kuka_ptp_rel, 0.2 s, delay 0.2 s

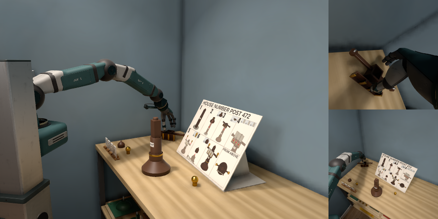R joints 31 70 50 22 -14, 723 -397 889, -5 -14 -99, 94 -35 0, 80, tips 15 -1 124, 21 94 125, 4 94 126. Torso joints 679. Base. Camera -691 -610 1278, 97 16 -19, 17 -99 0

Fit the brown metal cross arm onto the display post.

PTP_REL {A1 0.09, A2 0.77, A3 -0.17, A4 -0.60, A5 -0.07}
GRIP(79.7)
